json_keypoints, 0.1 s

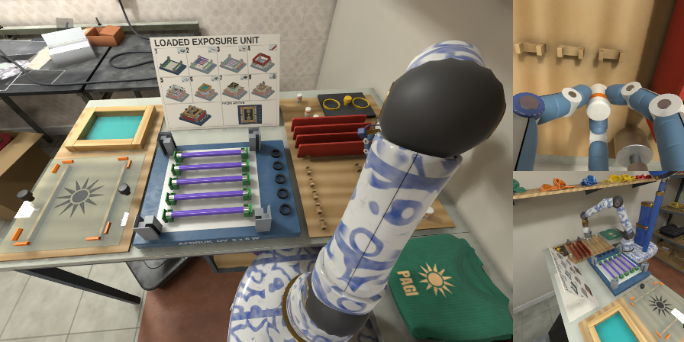R 411 -246 71, -1 1 -100, 90 -43 -1, 15, tips 0 -16 146, 13 8 146, -13 7 145. Base. Head -5 53. Camera 14 145 579, 60 -5 -80, -9 -100 0
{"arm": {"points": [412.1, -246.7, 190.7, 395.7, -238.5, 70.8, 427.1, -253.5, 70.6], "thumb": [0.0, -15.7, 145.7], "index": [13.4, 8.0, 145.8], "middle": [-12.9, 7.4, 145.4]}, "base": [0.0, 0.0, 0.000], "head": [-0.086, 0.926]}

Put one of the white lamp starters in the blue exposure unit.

{"arm": {"points": [425.7, -197.2, 195.1, 415.3, -190.6, 75.3, 433.6, -199.9, 75.0], "thumb": [0.0, 1.7, 136.2], "index": [-9.1, -5.5, 130.3], "middle": [9.6, -4.6, 130.9]}, "base": [-0.1, 0.1, 0.000], "head": [-0.088, 0.926]}
